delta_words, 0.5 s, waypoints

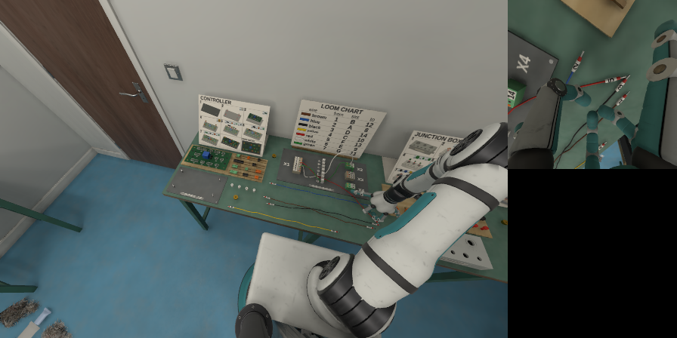R 570 859 325, 0 100 0, -60 0 -80, 18, tips 0 -17 132, 112 -36 129, 10 14 132, -10 14 133, -113 -37 129. Base. Camera 1761, 0 83 55, 100 0 0

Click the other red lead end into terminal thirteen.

R right 17 down 25 near 16 tipaway 2 cw 4 open 1t500500500i500500500m500500500r500500500l500500500 B500500500
